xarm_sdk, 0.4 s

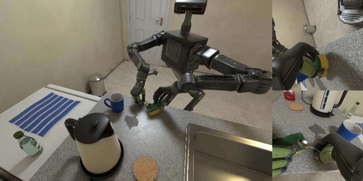R 472 235 23, -14 34 -93, 92 38 0, 0, tips 16 41 123, 23 53 125, 6 54 125, -10 41 61, -21 40 56. L 396 307 48, 59 4 -81, 27 93 24, 34, tips 15 -18 125, 21 -68 126, 4 -66 126, -13 -59 121, -27 -60 109. Camera 738 718 559, -33 -71 -62, -91 42 0
right.set_servo_cartesian([472.0, 235.4, 22.9, -179.9, -21.9, 112.4])
right.set_gripper_position(0)
right.move_thumb(15.5, 40.7, 123.3)
right.move_index(23.3, 53.4, 124.8)
right.move_middle(6.0, 54.3, 124.6)
right.move_ring(-9.9, 40.6, 61.3)
right.move_little(-21.1, 39.7, 55.6)
left.set_servo_cartesian([396.0, 307.3, 47.6, 163.7, 32.6, 154.9])
left.set_gripper_position(305)
left.move_thumb(15.3, -17.6, 124.7)
left.move_index(21.4, -67.9, 125.8)
left.move_middle(3.8, -66.3, 125.9)
left.move_ring(-12.6, -58.6, 121.5)
left.move_little(-27.5, -60.2, 109.2)

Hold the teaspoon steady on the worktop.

right.set_servo_cartesian([472.5, 235.7, 21.2, -179.9, -21.9, 112.4])
right.move_thumb(15.7, 46.0, 122.6)
right.move_index(23.4, 49.8, 123.9)
right.move_middle(5.9, 50.0, 123.6)
right.move_ring(-10.1, 40.3, 64.5)
right.move_little(-20.8, 39.4, 58.5)
left.set_servo_cartesian([396.0, 307.8, 47.8, 163.6, 32.6, 154.8])
left.set_gripper_position(170)
left.move_thumb(15.4, -25.8, 123.6)
left.move_index(21.1, -63.2, 124.8)
left.move_middle(3.9, -62.6, 124.7)
left.move_ring(-12.6, -58.7, 121.5)
left.move_little(-27.0, -61.0, 109.2)
